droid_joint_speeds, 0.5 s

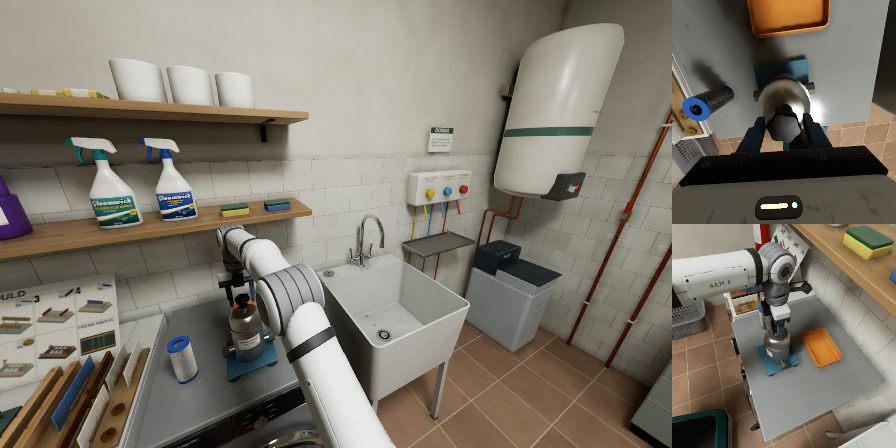R joints -24 45 53 0 82 -165, 683 276 240, 0 0 -100, 15 -99 0, 53. Torso joints 498. Camera 14 127 721, 91 -23 -33, -25 -97 0

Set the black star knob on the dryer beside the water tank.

[0.00, 0.00, 0.00, 0.00, 0.00, 0.95, 0.51, 0.000]
